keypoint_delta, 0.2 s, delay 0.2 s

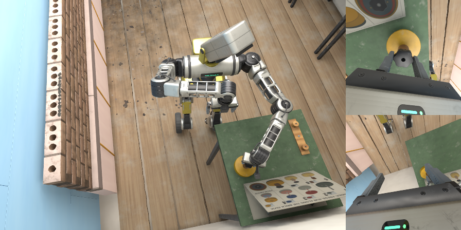R 198 1043 455, 0 100 0, 100 0 6, 110. L 375 1283 241, 0 100 1, -96 0 29, 49. Base. Camera 1401, -3 92 38, 100 3 0

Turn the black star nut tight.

R500500500 L500500499500500437501499566 B500500500
